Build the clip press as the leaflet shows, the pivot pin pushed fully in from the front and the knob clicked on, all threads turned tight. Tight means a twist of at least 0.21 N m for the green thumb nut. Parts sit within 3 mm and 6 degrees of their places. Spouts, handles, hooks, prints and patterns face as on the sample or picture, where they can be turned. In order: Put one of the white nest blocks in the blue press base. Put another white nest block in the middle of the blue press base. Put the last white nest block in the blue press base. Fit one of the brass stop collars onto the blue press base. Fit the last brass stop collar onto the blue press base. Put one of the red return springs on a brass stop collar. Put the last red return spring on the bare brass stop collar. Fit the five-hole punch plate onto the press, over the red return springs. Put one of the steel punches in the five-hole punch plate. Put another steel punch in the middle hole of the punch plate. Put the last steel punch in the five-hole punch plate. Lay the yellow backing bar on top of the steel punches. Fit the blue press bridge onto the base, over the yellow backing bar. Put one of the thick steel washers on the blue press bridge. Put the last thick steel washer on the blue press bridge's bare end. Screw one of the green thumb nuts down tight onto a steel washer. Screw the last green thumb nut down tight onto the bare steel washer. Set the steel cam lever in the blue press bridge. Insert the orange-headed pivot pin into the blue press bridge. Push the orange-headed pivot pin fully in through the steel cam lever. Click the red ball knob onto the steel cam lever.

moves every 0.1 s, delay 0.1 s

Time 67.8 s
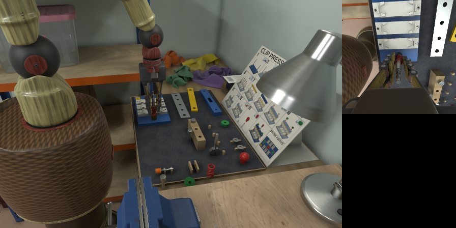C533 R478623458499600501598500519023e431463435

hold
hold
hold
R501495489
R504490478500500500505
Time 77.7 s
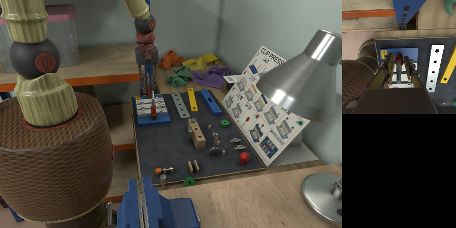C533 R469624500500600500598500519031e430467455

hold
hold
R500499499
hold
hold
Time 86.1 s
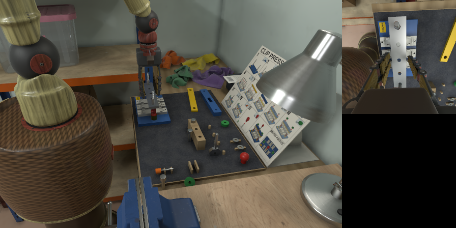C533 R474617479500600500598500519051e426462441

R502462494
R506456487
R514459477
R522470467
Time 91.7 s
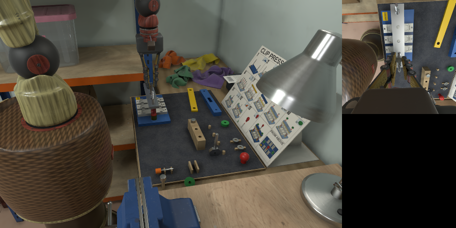C533 R476601468500600500598500519015e415455429

R499504498
R499504499
R499504499
R499504499
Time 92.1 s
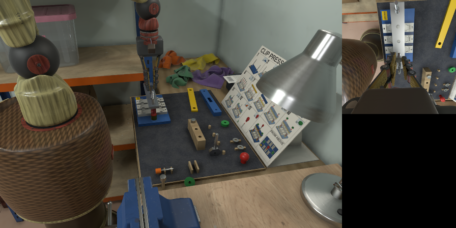C533 R476603468500600500598500519015e417456430

R499503499
R499503498
hold
R499500499
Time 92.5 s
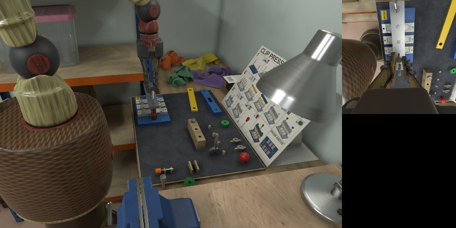C533 R476605468500600500598500519015e418457431

hold
hold
R499509499
R499518499500500500512
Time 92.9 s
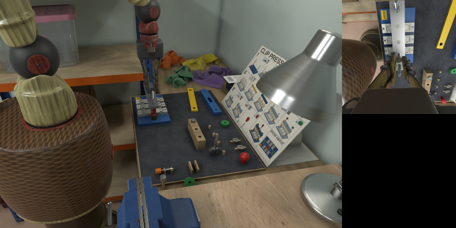C533 R476606468500600500598500519015e418457431

R500521499
R500515499
R499507498
R498501498
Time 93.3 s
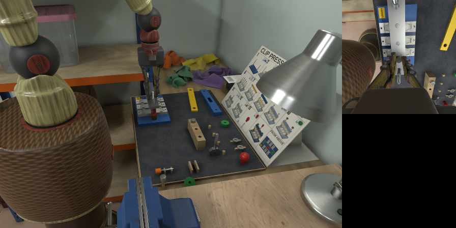C533 R476614468499600499598501519018e424460435

hold
hold
hold
hold
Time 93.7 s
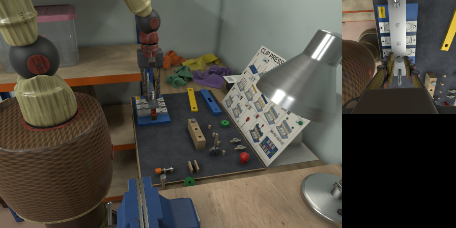C533 R476614468500600499598500519028e424460435

R499488499500500500503
R500476499
R502462497
R505457494
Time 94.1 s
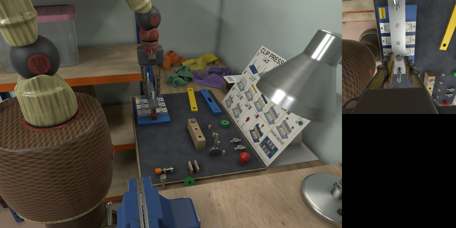C533 R476610468500600499598500519028e421458433

R514463489
R522477485
R531496479
R538510475
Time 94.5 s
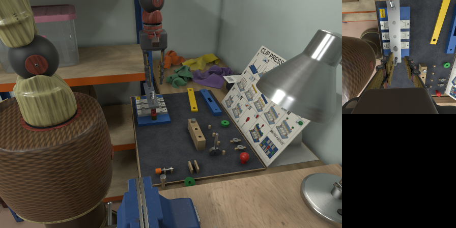C533 R481596464500600500598500519031e415455428

R541517472
R541519471
R541518471
R540520471
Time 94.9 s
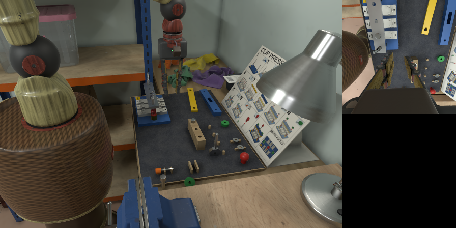C533 R498602454499600500598501519031e428458429

R538523474500500498500
R532528477
R521526485
R509522493
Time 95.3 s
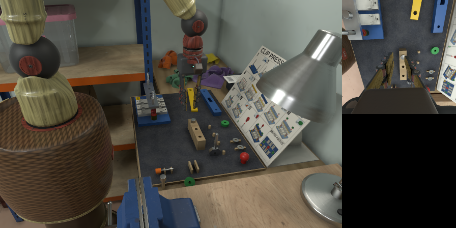C533 R514614443499600500598501519031e447466428

R502512498
hold
R499498499
hold
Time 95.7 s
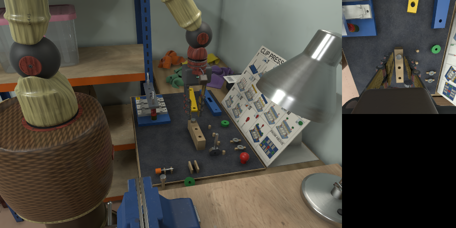C533 R516619442500600500598500519031e449468429

R499500499
R500507499
R499514499
R499515499
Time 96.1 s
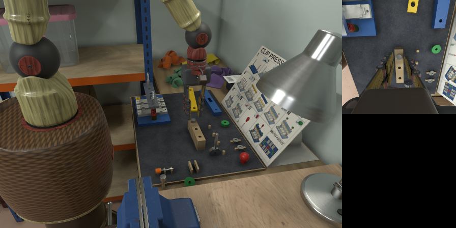C533 R516621442500600500598500519031e451470429

R499512499
hold
R499501498
hold
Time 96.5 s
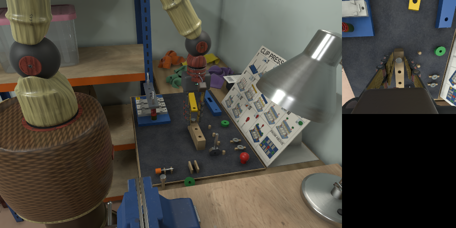C533 R516625442500600500598500519031e453471430

R499499499500500500477
hold
hold
hold
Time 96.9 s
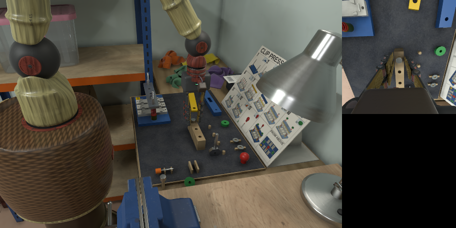C533 R516625442500600500598500519031e454471430

hold
hold
hold
hold
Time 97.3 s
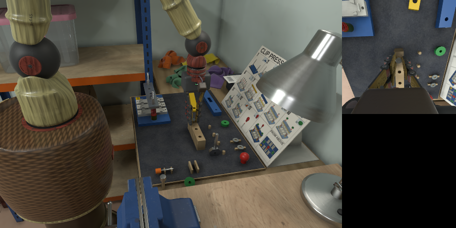C533 R516625442500600500598500519016e454471430

hold
hold
hold
hold
